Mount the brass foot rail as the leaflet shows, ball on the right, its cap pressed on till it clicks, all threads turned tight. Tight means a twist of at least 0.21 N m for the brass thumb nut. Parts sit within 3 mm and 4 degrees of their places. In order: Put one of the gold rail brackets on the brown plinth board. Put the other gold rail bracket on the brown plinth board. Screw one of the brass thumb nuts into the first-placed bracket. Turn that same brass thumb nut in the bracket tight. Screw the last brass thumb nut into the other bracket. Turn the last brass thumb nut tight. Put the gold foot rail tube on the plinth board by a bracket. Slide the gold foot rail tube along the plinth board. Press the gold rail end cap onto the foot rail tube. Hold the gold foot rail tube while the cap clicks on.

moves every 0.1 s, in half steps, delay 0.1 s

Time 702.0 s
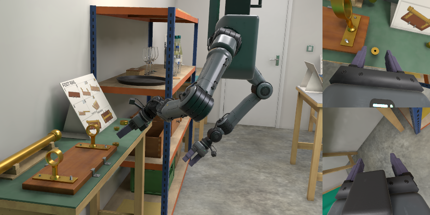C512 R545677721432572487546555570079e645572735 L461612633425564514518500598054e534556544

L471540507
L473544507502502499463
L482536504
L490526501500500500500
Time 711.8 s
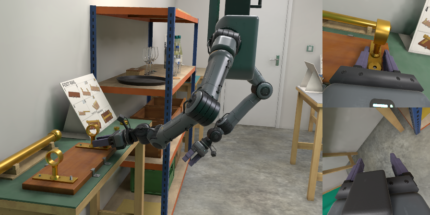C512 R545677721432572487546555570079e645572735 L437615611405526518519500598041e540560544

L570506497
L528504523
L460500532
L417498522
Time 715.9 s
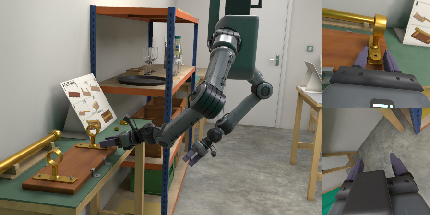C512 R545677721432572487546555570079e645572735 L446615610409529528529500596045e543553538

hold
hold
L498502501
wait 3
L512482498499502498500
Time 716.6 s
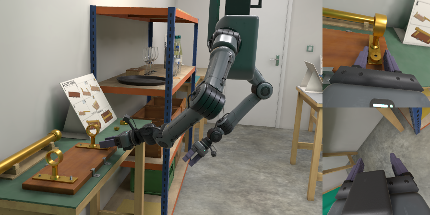C512 R545677721432572487546555570079e645572735 L445615610409529528529500596045e543553538

L523464499498502494500
L524462511496504493500
L520468531496504493503
L513482561497504490500
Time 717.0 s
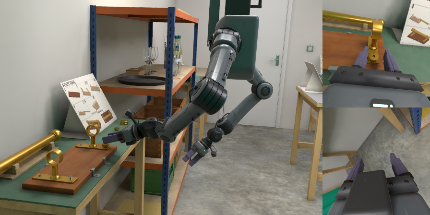C512 R545677720432572487546555570079e645572735 L450609612410534529531501595045e543547534

L509498587496506489500
L505504601496506487500e471546541
L502504606497506484500e465546549
L500502607497508484500
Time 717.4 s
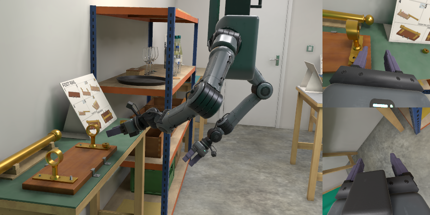C512 R545677721432572487546555570079e645572735 L451608631415543531535500594048e537556543

L500504605495510483500
L500504607495512483500
L500504607495510483503
L505504608495510485500
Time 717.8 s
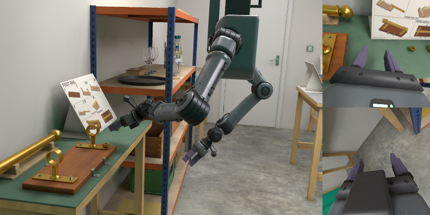C512 R545677721432572487546555570079e645572735 L451609655424554536542498591048e528566557

L507506607494508489504
L510508604494506494500
L512508603494504495500
L512506597497502497500
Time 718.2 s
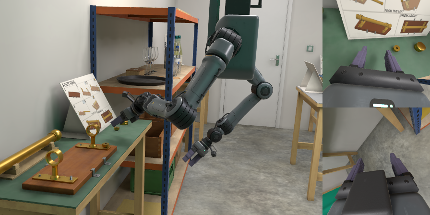C512 R545677721432572487546555570079e645572735 L452610678430561537546499589052e521573576

L511506589497502497500
L507506567496502495500
L504504547
L503502522499502498500
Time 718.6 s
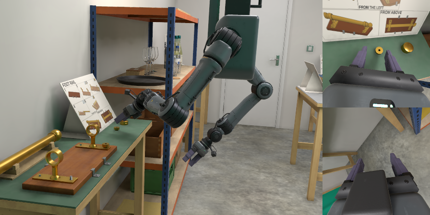C512 R545677721432572487546555570079e645572735 L453611695432564537547500588052e517575588

hold
hold
hold
L490514507
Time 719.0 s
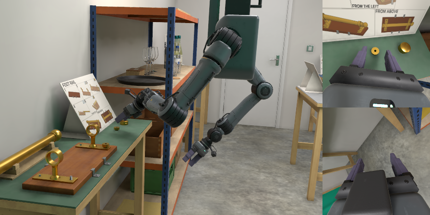C512 R545677721432572487546555570079e645572735 L453612698433564537548500588052e517575591

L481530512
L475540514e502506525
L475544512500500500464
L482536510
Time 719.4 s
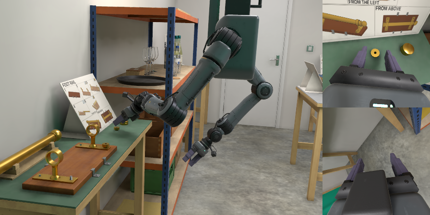C512 R545677721432572487546555570079e645572735 L450617700433564537548500588052e517576594

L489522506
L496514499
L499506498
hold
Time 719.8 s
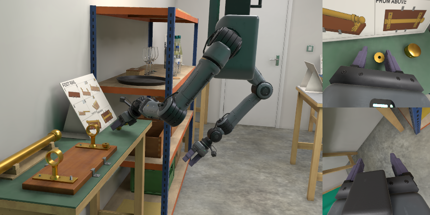C512 R545677721432572487546555570079e645572735 L447623701433564537548499588036e517576597

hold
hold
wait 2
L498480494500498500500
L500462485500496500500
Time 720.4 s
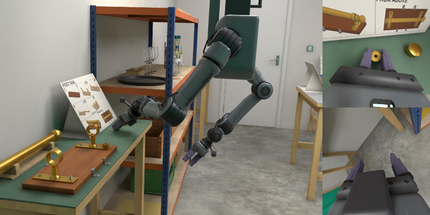C512 R545677721432572487546555570079e645572735 L447623701433564537548500588027e517576597

L502454461500494500500
L507456435500494500500
L510468411498496501500e521496422
L512482398498496501500e531494413
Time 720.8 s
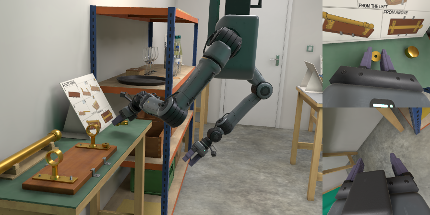C512 R545677721432572487546555570079e645572735 L448613690431564534544500590027e519575584

L511494396500494500500
L509498395500494500500
L506498393500494500500
L504496392
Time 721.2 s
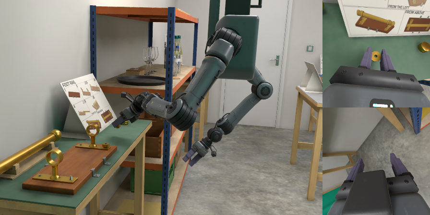C512 R545677721432572487546555570079e645572735 L451612670430564531541500591027e525572569

L500496393500496500500
L495496392500494500500
L490494394500494500500e532450429
L487492393500494500500
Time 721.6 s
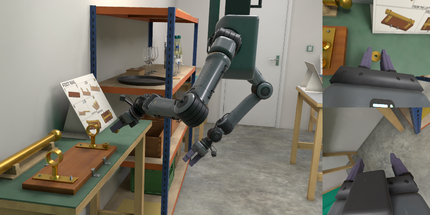C512 R545677721432572487546555570079e645572735 L451611646429564529538500593027e532563551

L485490394499494498500
L483490394500494500500
L481490395500496500500
L481490395500496500500
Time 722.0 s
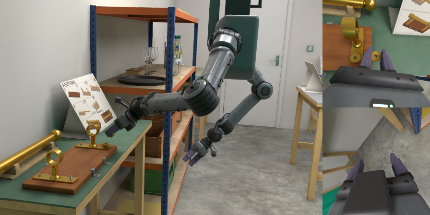C512 R545677721432572487546555570079e645572735 L449609622428564526533500594027e538549537

L483490394500494500500
L483490394500494500500
L481490395498494501500
L481490395498494501500
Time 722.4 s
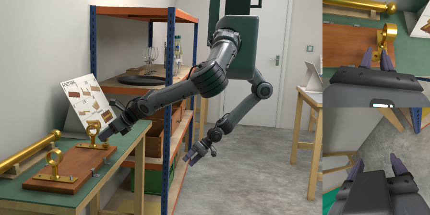C512 R545677721432572487546555570079e645572735 L445607599427564523530500595027e542531528

L481492393500494500500
L481496393500494500500
L479498393500494500500
L479502395
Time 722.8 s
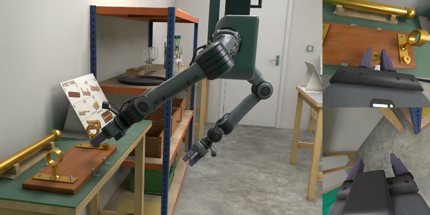C512 R545677721432572487546555570079e645572735 L441605575426564520526500597027e544517525

L477504394500496500500
L475508395498494501500
L476512397498494501500
L474516399500494500500
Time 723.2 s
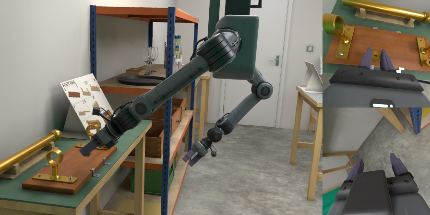C512 R545677721432572487546555570079e645572735 L437606552425565517522500597027e545513524

L475518407
L475518420500496500500
L477514442
L485510465
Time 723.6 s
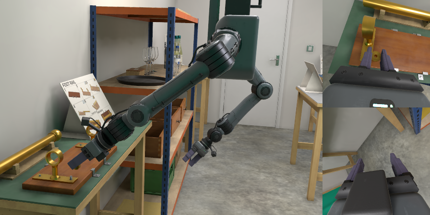C512 R545677721432572487546555570079e645572735 L431610530425565515519500598027e544521525

L493506483
hold
hold
L500500500
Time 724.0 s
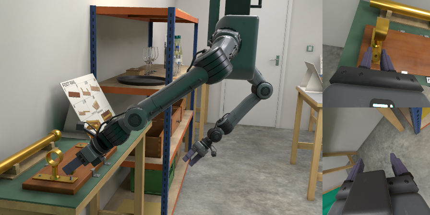C512 R545677721432572487546555570079e645572735 L429611527425565514519500598027e544522526

hold
L500504500
L500510500
L500512500
L500512500498500501500
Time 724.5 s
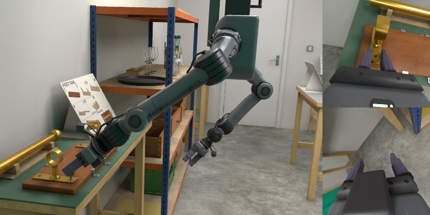C512 R545677721432572487546555570079e645572735 L429613527425565514519500598027e543524526

L498514501
L498514501
L500510500
hold
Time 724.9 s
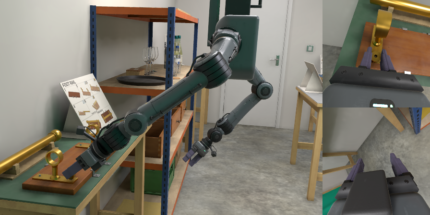C512 R545677721432572487546555570079e645572735 L429615527425564514519501598027e543526526

hold
hold
L504508499503500516511
L510508499508500531500
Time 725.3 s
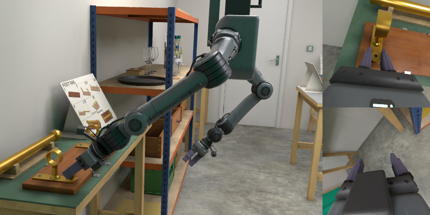C512 R545677721432572487546555570079e645572735 L429615527422560515519501598027e544526526

L518508505510500537500
L513504515508500537500
L468498518508500539500
L426498517510500537500
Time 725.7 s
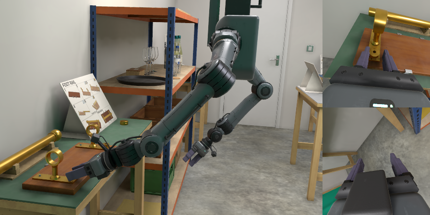C512 R545677720432572487546555570079e645572735 L429616528408536517518501598038e547538529

L435498506505500523500
L477500486
L539500471
L582500474
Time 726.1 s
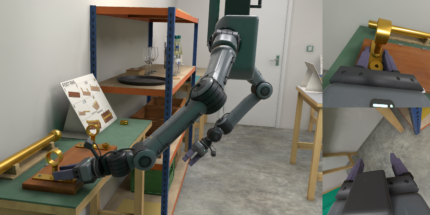C512 R544677721432572487546555570079e645572735 L424615527405525518519500598039e545547534

L571500492
L523500520
L456498533
L415500525
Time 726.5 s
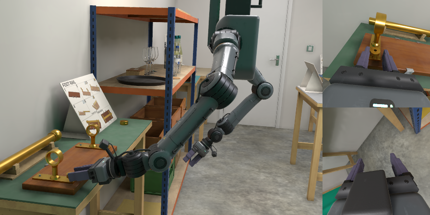C512 R545677721432572487546555570079e645572735 L430616528405526517518501598039e548544531

L432498505
L479500486502502499500
L541502470
L584502473
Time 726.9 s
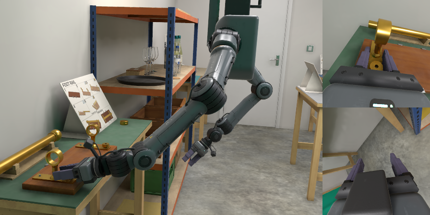C512 R544677721432572487546555570079e645572735 L424615527405526519519499598039e545547534

L571500492
L523500520
L456498533
L415498525
